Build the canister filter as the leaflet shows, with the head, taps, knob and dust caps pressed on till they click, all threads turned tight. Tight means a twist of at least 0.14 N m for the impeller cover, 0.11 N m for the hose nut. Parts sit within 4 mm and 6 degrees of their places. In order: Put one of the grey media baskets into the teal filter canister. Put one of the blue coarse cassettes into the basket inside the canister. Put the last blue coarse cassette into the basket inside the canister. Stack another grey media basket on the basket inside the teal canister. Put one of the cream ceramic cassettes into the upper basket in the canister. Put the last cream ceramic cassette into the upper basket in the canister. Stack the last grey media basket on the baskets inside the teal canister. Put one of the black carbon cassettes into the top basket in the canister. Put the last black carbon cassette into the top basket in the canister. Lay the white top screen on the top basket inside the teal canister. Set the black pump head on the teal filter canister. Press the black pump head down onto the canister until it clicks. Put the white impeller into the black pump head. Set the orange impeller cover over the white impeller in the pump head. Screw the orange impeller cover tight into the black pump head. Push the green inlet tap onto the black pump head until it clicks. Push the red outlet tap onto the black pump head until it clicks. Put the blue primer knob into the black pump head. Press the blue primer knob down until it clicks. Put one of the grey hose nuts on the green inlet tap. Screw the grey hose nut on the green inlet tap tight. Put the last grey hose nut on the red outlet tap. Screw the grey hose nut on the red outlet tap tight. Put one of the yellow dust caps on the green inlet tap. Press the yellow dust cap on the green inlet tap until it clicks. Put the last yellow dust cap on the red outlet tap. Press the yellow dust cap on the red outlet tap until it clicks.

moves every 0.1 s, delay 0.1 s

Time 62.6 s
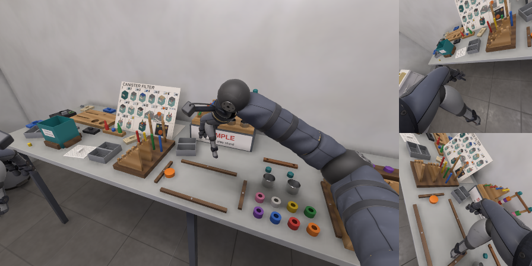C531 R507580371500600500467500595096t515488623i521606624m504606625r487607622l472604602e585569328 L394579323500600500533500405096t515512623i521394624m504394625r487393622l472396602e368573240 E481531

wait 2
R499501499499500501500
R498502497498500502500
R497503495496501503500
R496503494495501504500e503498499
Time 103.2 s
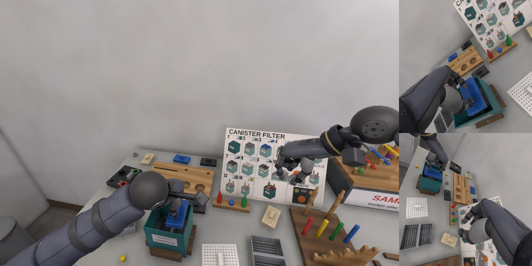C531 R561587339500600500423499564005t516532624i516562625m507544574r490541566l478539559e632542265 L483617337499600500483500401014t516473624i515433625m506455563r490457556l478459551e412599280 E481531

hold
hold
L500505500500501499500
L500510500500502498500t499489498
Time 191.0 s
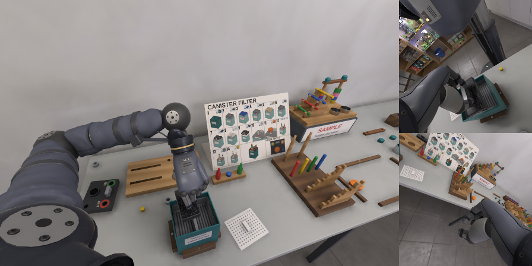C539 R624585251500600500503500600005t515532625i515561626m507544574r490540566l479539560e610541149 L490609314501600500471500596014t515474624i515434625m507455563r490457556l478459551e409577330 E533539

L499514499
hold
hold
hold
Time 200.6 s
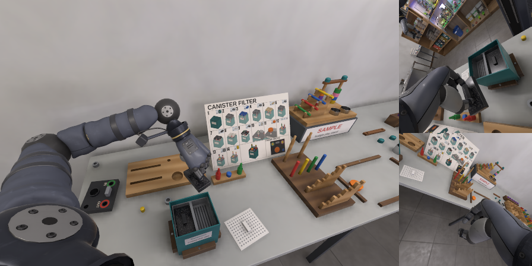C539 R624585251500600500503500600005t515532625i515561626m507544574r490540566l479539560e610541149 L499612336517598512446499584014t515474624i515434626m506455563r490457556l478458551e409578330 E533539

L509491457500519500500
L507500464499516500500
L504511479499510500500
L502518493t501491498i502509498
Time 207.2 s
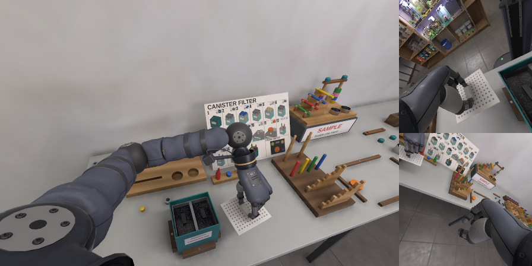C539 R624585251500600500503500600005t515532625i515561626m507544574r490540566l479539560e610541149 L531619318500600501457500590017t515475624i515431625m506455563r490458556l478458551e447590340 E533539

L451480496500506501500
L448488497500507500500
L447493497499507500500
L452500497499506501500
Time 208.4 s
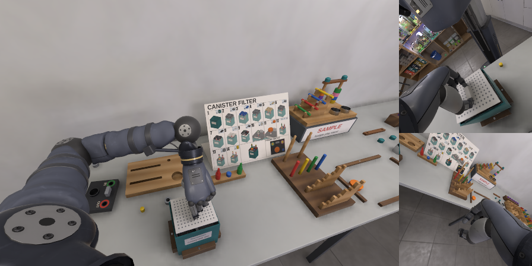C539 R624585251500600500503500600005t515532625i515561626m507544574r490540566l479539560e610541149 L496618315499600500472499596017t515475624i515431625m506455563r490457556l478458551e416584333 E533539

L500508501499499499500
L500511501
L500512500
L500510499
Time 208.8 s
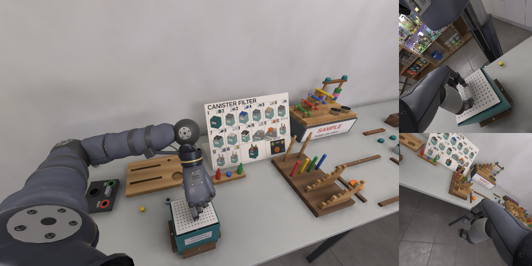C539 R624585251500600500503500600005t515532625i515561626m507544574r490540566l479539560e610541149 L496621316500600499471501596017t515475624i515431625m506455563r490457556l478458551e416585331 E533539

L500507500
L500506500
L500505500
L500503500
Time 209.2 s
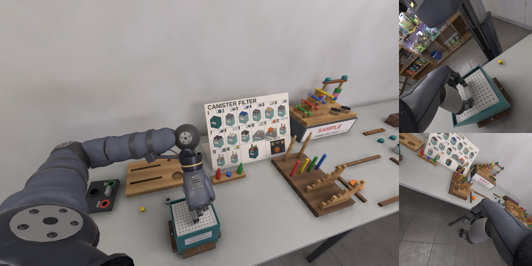C539 R624585251500600500503500600005t515532625i515561626m507544574r490540566l479539560e610541149 L496625315500600499471501596017t515475624i515431625m506455563r490457556l478458551e415586331 E533539

hold
hold
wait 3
L500497500
L499488500
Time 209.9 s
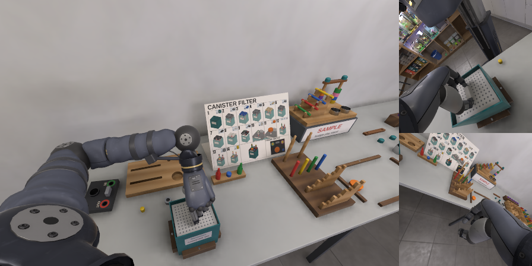C539 R624585251500600500503500600005t515532625i515561626m507544574r490540566l479539560e610541149 L496625315500600499471501596017t515475624i515431625m506455563r490457556l478458551e415586331 E533539

L496478501500498500500
L484476506500492500500
L469480512500485500500
L457489516500480500500
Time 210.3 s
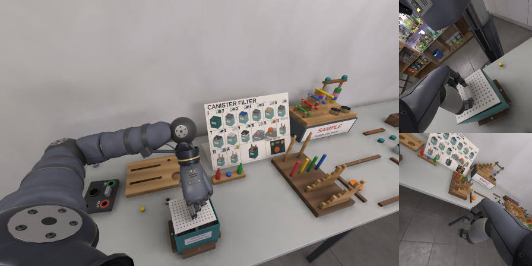C539 R624585251500600500503500600005t515532625i515561626m507544574r490540566l479539560e610541149 L491617317500600500463501593017t515475624i515431625m506455563r490457556l478458551e406577328 E533539

L452497518500477500500
L451500518500476500500
L451500519500476500500e465429454
L451499520500476500500
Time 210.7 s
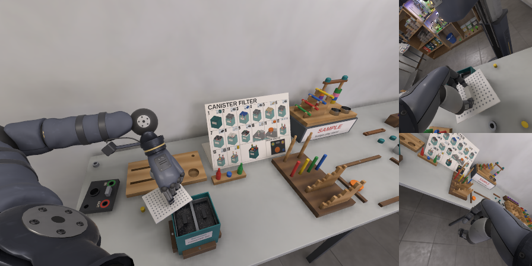C539 R624585251500600500503500600005t515532625i515561626m507544574r490540566l479539560e610541149 L471615325501600500434501575017t515475624i515431625m506455563r490457556l478458551e387549310 E533539

L451499520500476500500
L450500519500476501500
L449501519500476501500
L450500519500476500500
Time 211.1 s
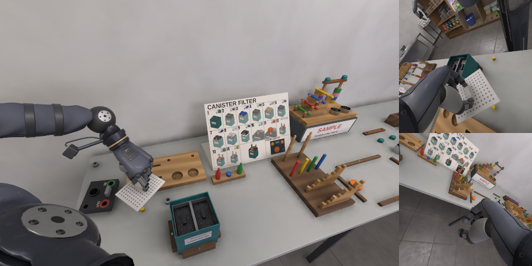C539 R624585251500600500503500600005t515532625i515561626m507544574r490540566l479539560e610541149 L449615334500600500411501546017t515475624i515431625m506455563r490457556l478458551e382531293 E533539

L451500519501476500500
L451501518500476501500
L452505518500477501500e494503482
L458518516500480501500e491517488
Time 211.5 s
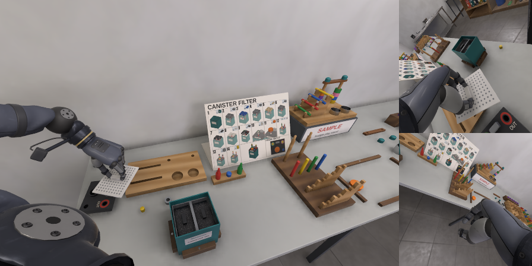C539 R624585251500600500503500600005t515532625i515561626m507544574r490540566l479539560e610541149 L427615342500600500401500510017t515475624i515431625m506455563r490457556l478458551e380528283 E533539

L465531513500483500500e492522497
L477538509500489500500e494524504
L489540505500495501500e496523508
L497534502500498501500e499517511
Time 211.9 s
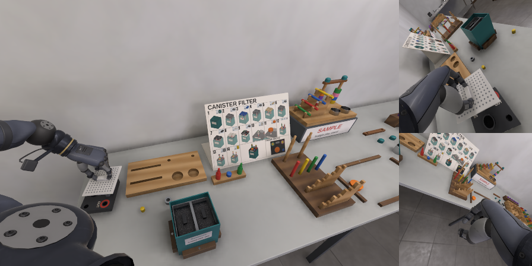C539 R624585251500600500503500600005t515532625i515561626m507544574r490540566l479539560e610541149 L414629347501600500401501489017t515475624i515431625m506455563r490457556l478458551e378539284 E533539

L500525500
L501513500
L500504500
hold
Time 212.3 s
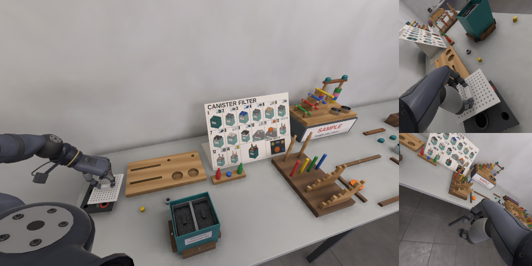C539 R624585251500600500503500600005t515532625i515561626m507544574r490540566l479539560e610541149 L413638347500600500401500487017t515475624i515431625m506455563r490457556l478458551e378541287 E533539

hold
L500509500
L499519499
L499519499
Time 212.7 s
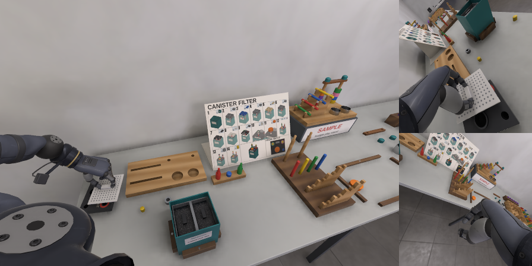C539 R624585251500600500503500600005t515532625i515561626m507544574r490540566l479539560e610541149 L413640347500600500401500487017t515476624i515431625m506455563r490457556l478458551e378543288 E533539

L498522499
hold
L497523500
hold
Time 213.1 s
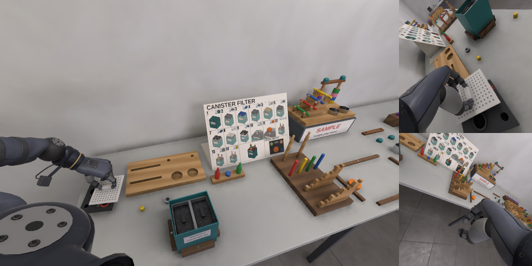C539 R623586252500600501503499600005t515532625i515561626m507544574r490540566l479539560e609541151 L412641349500600501401500487018t514476624i515432624m506455563r490457556l478458551e377543291 E533539

hold
L495518500
L494514500498501499500
L495513500
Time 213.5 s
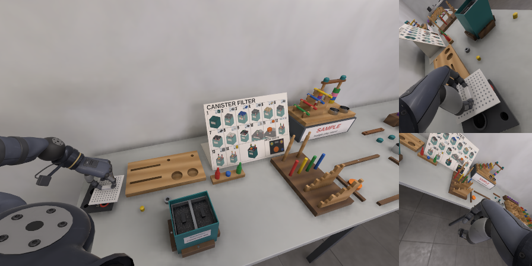C539 R624585251500600501503499600005t515532625i515561626m507544574r490540566l479539560e609541150 L412640348500600500401500487017t515475624i515431624m506455563r490457556l478458551e377543290 E533539

hold
hold
hold
L497505500
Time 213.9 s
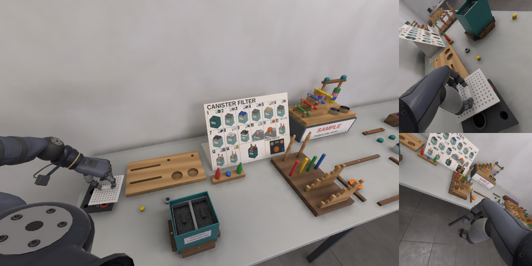C539 R624585251500600501503499600005t515532625i515561626m507544574r490540566l479539560e609541150 L412640348500600500401500487017t515474624i515430625m506455563r490457556l478458551e377543290 E533539

L497498500
L497494500
L499493499
L501500498
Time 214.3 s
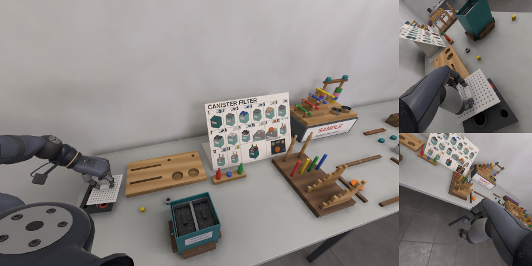C539 R624584251500600500503500600005t515532625i515561626m507544574r490540566l479539560e611541149 L412639347500600499401500488017t515475624i515431625m506455563r490457556l478458551e378542286 E533539

L501509499
L500509501
hold
hold
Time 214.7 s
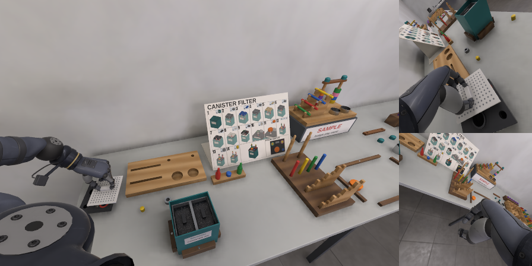C539 R624585251500600501503499600005t515532625i515561626m507544574r490540566l479539560e610541149 L412640347500600499401500488017t515475624i515431625m506455563r490457556l478458551e377543288 E533539

L499490501
L501476500500501501500
L509464497500504500500
L518461493500508500500
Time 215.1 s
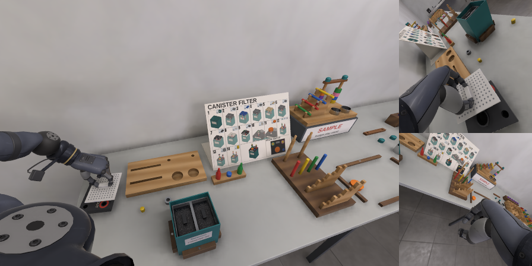C539 R624584251500600500503500600005t515532625i515561626m507544574r490540566l479539560e610541149 L414631346500600499400500490017t515475624i515431625m506455563r490457556l478458551e378539283 E533539

L531469488500514500500
L541481484500520500500
L546489484500522500500
L547492484500523500500
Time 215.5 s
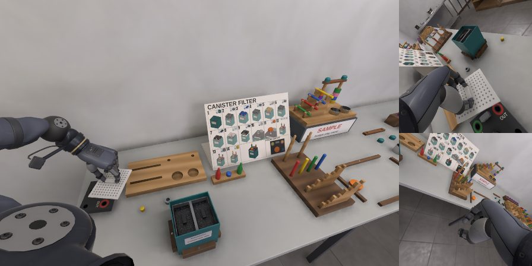C539 R624585251500600500503500600005t515532625i515561626m507544574r490540566l479539560e610541149 L430621340499600500401499517017t515475624i515431625m506455563r490457556l478458551e378537285 E533539

L547492483499523500500
L547491482499522500500
L547491482500522499500
L547491482500523499500
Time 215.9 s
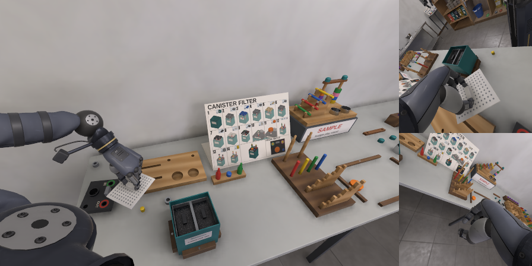C539 R624585251500600500503500600005t515532625i515561626m507544574r490540566l479539560e610541149 L451617333499600500413499550017t515475624i515431625m506455563r490457556l478458551e380542295 E533539

L547491483500523500500
L547491483500522500500
L547491483500522499500
L547491482499522499500
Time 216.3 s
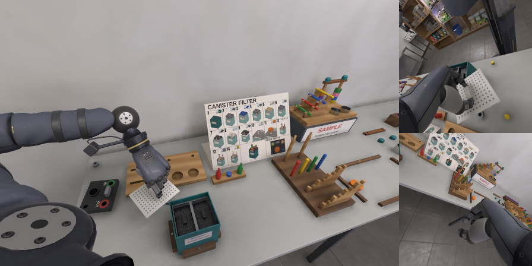C539 R624585251500600500503500600005t515532625i515561626m507544574r490540566l479539560e610541149 L471613325499600501435499576017t515475624i515431625m506455563r490457556l478458551e388555313 E533539

L547491482499522500500
L546493483500522500500e551531545
L541499485500520500500
L533506488500516500500
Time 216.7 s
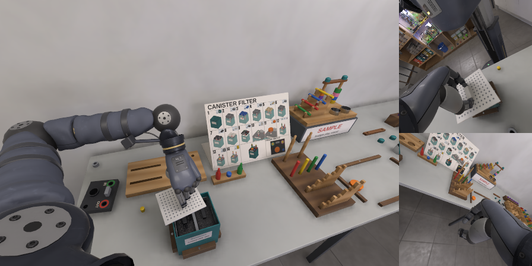C539 R624585251500600500503500600005t515532625i515561626m507544574r490540566l479539560e610541149 L491611318499600500463499593017t515475624i515431625m506455563r490457556l478458551e409570332 E533539

L518515492500509499500
L506519497
L499513499
hold
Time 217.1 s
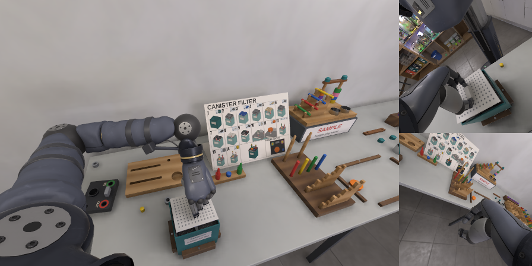C539 R624585251500600500503500600005t515532625i515561626m507544574r490540566l479539560e610541149 L496617316500600500471500596017t515475624i515431625m506455563r490457556l478458551e415574335 E533539

L500501500500500500500
L501500500
L500501500
L500504500
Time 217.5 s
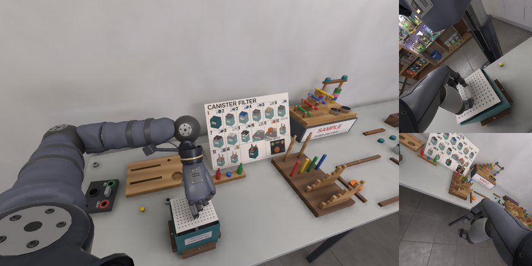C539 R624585251500600500503500600005t515532625i515561626m507544574r490540566l479539560e610541149 L496618316500600500471500596017t515475624i515431625m506455563r490457556l478458551e414575335 E533539

L500508499
L500511499
L500512500
L500510500
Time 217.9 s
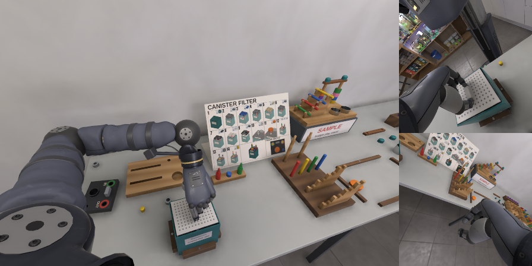C539 R624585251500600500503500600005t515532625i515561626m507544574r490540566l479539560e610541149 L496622316500600500471500596017t515475624i515431625m506455563r490457556l478458551e415576334 E533539

L500507500
L500506500
L500505500
L500503500
